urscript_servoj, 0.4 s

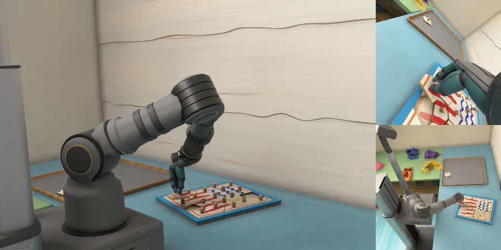R joints 61 62 76 119 -41 36 -46, 416 119 829, -3 0 -100, 22 98 -1, 5, tips 13 30 104, 17 48 105, 3 47 105. Torso joints 499. Base. Camera -425 -822 1228, 68 72 -16, 72 -69 -3
servoj([1.0652, 1.0783, 1.3247, 2.0840, -0.7115, 0.6232, -0.8020])
rq_move(240)
set_thumb([0.013, 0.030, 0.104])
set_index([0.017, 0.048, 0.105])
set_middle([0.003, 0.047, 0.105])
set_torso([0.499])
set_base([0.000, 0.000, 0.0000])

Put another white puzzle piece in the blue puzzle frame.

servoj([1.1305, 1.1271, 1.2947, 2.0115, -0.7049, 0.6697, -0.8792])
rq_move(255)
set_thumb([0.012, 0.036, 0.102])
set_middle([0.003, 0.043, 0.102])
